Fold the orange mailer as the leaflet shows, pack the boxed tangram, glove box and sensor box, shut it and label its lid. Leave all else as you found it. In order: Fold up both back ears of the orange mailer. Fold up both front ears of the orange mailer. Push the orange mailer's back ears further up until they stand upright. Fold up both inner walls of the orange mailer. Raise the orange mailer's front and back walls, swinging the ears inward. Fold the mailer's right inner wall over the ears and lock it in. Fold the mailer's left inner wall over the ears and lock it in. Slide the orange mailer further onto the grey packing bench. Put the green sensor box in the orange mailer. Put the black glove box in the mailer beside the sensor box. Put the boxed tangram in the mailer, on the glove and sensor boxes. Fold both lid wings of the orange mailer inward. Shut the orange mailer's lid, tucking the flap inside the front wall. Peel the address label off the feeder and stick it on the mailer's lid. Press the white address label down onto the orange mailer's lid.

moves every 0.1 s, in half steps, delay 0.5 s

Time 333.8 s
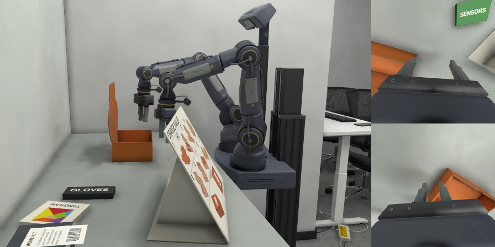C511 R447578661496600498575501434030e516507703 L484582570494600498539501408102e565498570

L532562490
L506546500
R502500501 L502518501
hold
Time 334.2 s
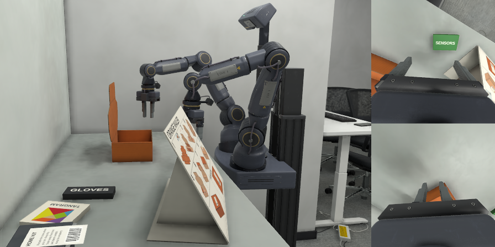C511 R452575669500600499595500470030e519506709 L509584562498600499554501416110e587502565

hold
hold
hold
R501498502 L501496502
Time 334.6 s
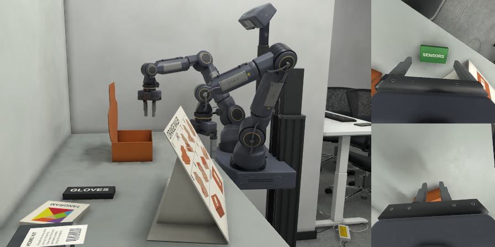C511 R452575671500600500597500477030e520505709 L515593560500600500558500419110e586501565

R501496502 L499496502
hold
hold
hold
L502516501
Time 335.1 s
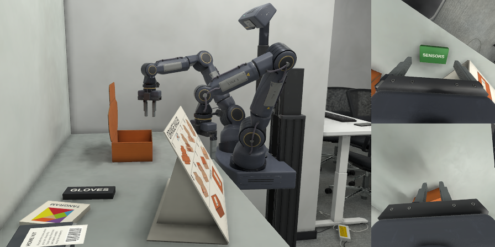C511 R453575671500600500597500477030e520505709 L515593560500600500558500419110e586501565

L502534499
L501550498
L500556500
L502550501
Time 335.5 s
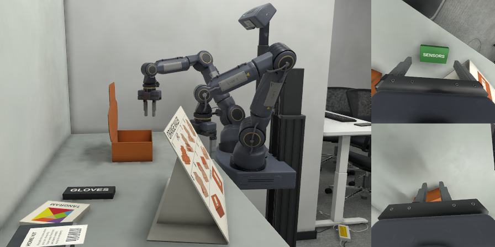C511 R453575671500600500597500476030e520505709 L515593560500600500558500419110e586501565

L502540501499502502476
L502522501
hold
hold
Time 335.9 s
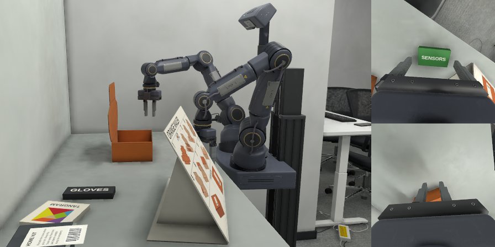C511 R453575671500600500597500476030e520505709 L515602560500600500558500419110e579500566

hold
hold
L502494501
L502474501
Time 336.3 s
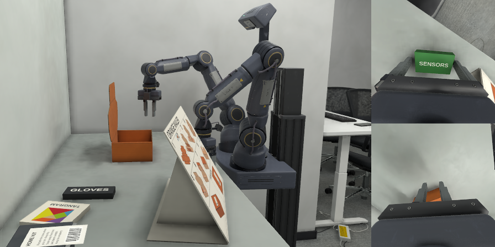C511 R453575671500600500597500476030e520505709 L515608559500600500557500418106e575499567

L499450504
L482426514500504500500
L461414529500508500500
L433424550500514500500
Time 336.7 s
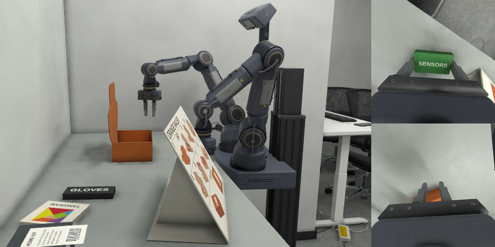C511 R453575671500600500597500476030e520505709 L515608559500600500557500418088e575499567

L416446565500518500500
L404460574500520500500
L403464576500520500500
L401468575500522500500
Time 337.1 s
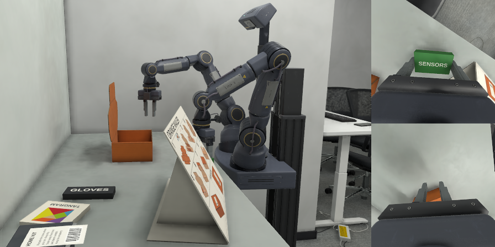C511 R453575671500600500597500476030e520505709 L513597561500600500556500417088e581500566

L399472576500522500500
L399480576500522500500e402504550
L399486576501522502500e403512555
L399492576501522502500
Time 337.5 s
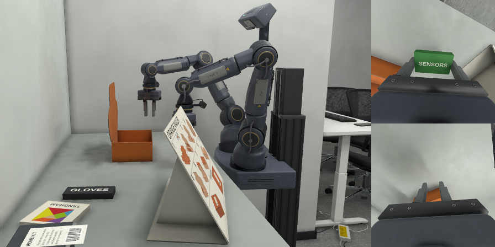C511 R452575671500600500597500476030e520505709 L495586574500600499545500411088e570498568

L402498573499520502500
L414500566500518500500
L433500550500514500500
L464498526501508502500
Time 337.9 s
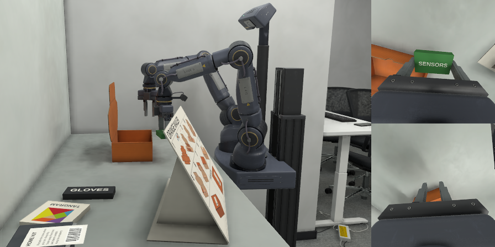C511 R452575671500600500597500476030e520505709 L471581592500600499529499404088e545499579

L487498509
hold
hold
hold
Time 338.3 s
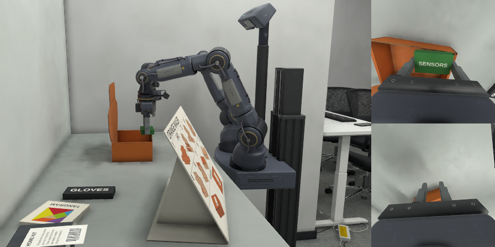C511 R452575671500600500597500476030e520505709 L454581605501600499517499401088e528505589

hold
hold
L502496499
hold
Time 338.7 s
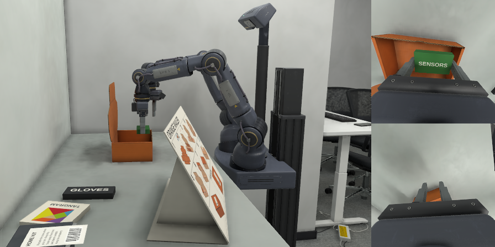C511 R453575671500600500597500476030e520505709 L452581606499600500515500401088e527505589

L502498499
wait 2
L502528501500502500500
L500558500
L501588498500504500500
L501596498
L502588499500502500500
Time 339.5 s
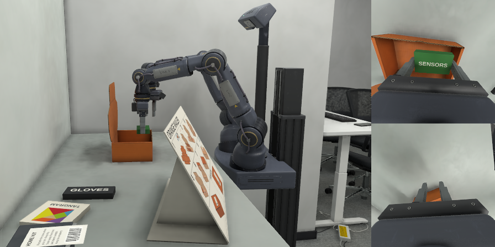C511 R453575671500600500597500476030e520505709 L452580606499600500515500401088e527505589

L502566501500502500500
L502542501
L502524501500502500513
hold
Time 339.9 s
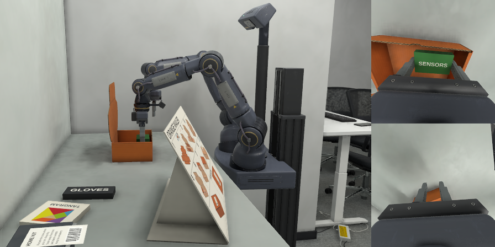C511 R452575671500600500597500476030e520505709 L452596606500600500513500401088e523508589

L502502501500500500500
hold
hold
L502492501
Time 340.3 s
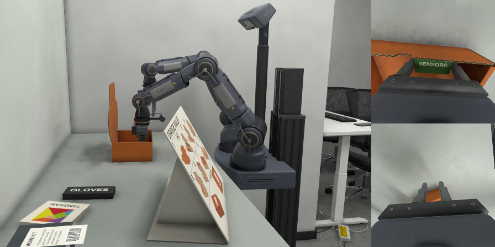C511 R453575671500600500597500476030e520505709 L452607606500600500512500401088e519511590

L502484499
L500458500
L500432500
L502404501
L503396495
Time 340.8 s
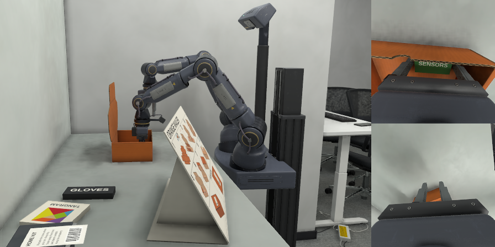C511 R453575671500600500597500476030e520505709 L452607606500600500512500401101e519511590

L504406468
L509430436
L511464406
L512486393
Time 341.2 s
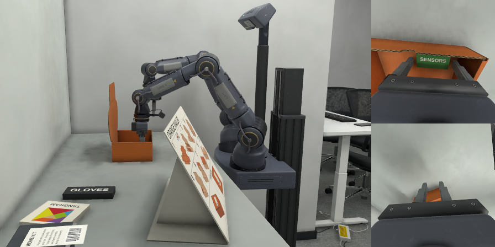C511 R453575671500600500597500476030e520505709 L451597606500600500512500401101e523508589

L512500402
L511500422
L508498456
hold
